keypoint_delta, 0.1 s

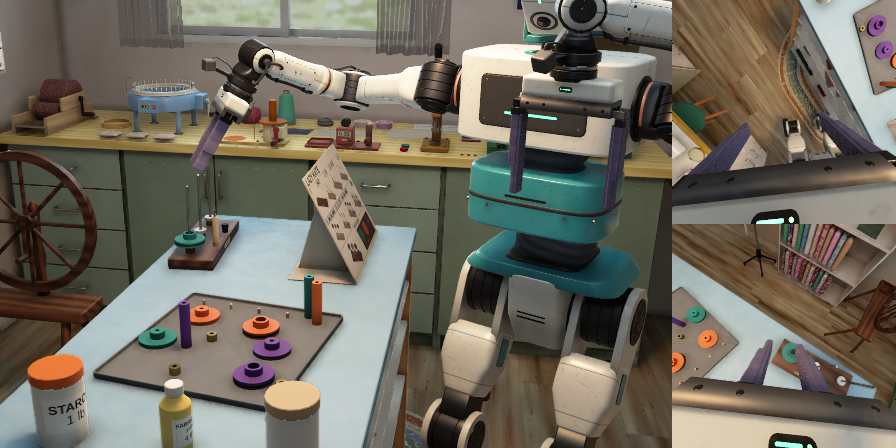R -294 419 1649, -49 86 -14, -28 0 96, 43. L 330 318 1093, 0 100 0, -81 0 59, 128. Base. Camera 1419, 0 32 95, 100 -1 0

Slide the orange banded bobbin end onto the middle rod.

R527474469508502496502502494 L500500500 B500500500
